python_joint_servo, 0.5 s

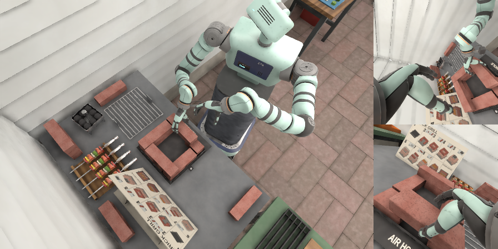R joints 26 26 -14 123 53 -113 90, 487 -175 114, 7 29 -96, 97 -25 0, 70, tips 13 -2 104, 19 81 106, 5 80 106. L joints 100 38 -49 87 115 -84 2, 523 -51 409, 35 -5 -93, -2 100 -6, 72, tips 13 3 105, 20 -82 105, 6 -82 105. Torso joints 222. Base. Camera 971 65 1295, -39 -17 -91, -51 86 6
right.servo_j([0.455, 0.445, -0.247, 2.153, 0.933, -1.973, 1.566])
right.gripper.move(0.070)
right.move_thumb(0.013, -0.002, 0.104)
right.move_index(0.019, 0.081, 0.106)
right.move_middle(0.005, 0.080, 0.106)
left.servo_j([1.753, 0.671, -0.858, 1.521, 2.014, -1.464, 0.033])
left.gripper.move(0.072)
left.move_thumb(0.013, 0.003, 0.105)
left.move_index(0.020, -0.082, 0.105)
left.move_middle(0.006, -0.082, 0.105)
torso.move(0.222)
base.move(0.000, 0.000, 0.000)

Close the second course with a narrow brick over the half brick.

right.servo_j([0.677, 0.540, -0.197, 2.116, 1.185, -2.044, 1.314])
right.gripper.move(0.072)
right.move_thumb(0.013, -0.004, 0.104)
right.move_index(0.020, 0.081, 0.105)
right.move_middle(0.006, 0.081, 0.106)
left.servo_j([1.617, 0.893, -0.951, 1.944, 1.424, -1.344, 0.730])
left.move_thumb(0.012, 0.003, 0.105)
left.move_middle(0.006, -0.081, 0.105)
